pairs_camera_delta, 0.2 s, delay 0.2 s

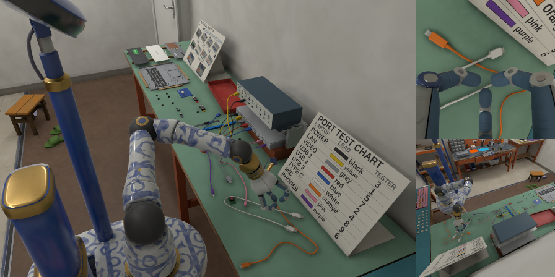R 242 222 1171, 56 72 42, 29 30 -91, 16, tips 0 -16 133, 14 8 132, -14 8 132. Base. Camera 1722, -3 -82 -57

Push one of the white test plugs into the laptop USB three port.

position x=+47 y=+34 z=+21 rotation rx=+0.5 ry=-0.8 rz=+2.0 grip=+1 thumb thumb_x=+0 thumb_y=+0 thumb_z=+0 index index_x=+0 index_y=+0 index_z=+0 middle middle_x=+0 middle_y=+0 middle_z=+0 | base forward=+0 left=+0 turn_left=+0.0
